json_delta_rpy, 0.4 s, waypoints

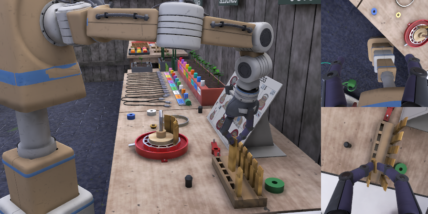R 295 -594 166, 17 25 -95, 84 -54 1, 0, tips 0 -8 145, 0 9 146. L 396 104 422, 0 0 -100, 0 -100 0, 126, tips 0 75 146, 0 -74 147. Base. Camera -453 -960 533, 72 62 -31, 65 -76 -2

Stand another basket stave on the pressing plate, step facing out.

{"right": {"position": {"x": 54.1, "y": 70.5, "z": 5.4}, "rotation": {"roll": 0.1, "pitch": 0.0, "yaw": 29.9}, "thumb": {"thumb_x": 0.0, "thumb_y": 19.0, "thumb_z": -11.1}, "index": {"index_x": 0.0, "index_y": -29.2, "index_z": -18.2}}, "left": {"position": {"x": 0.9, "y": 0.1, "z": -0.3}, "rotation": {"roll": -0.1, "pitch": 0.0, "yaw": 0.0}}}
